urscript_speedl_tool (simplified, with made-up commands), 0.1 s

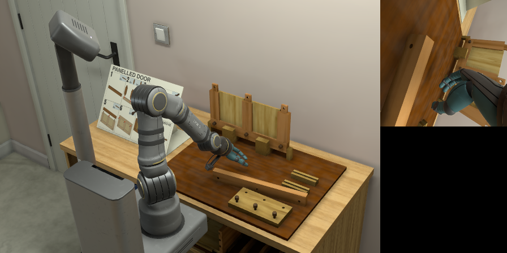R 120 1186 1595, 74 67 -8, -7 19 98, 32, tips 12 17 104, 20 62 105, 6 62 105. Base. Camera 1269, -3 54 84, 100 6 0

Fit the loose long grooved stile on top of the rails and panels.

speedl(in_tool([-0.033, -0.082, 0.042, 0.20, 0.41, 0.54]), a=5)
rq_move(152)
set_thumb([0.000, 0.000, 0.000])
set_index([0.000, 0.000, 0.000])
set_middle([0.000, 0.000, 0.000])
set_base([0.000, 0.000, 0.00])
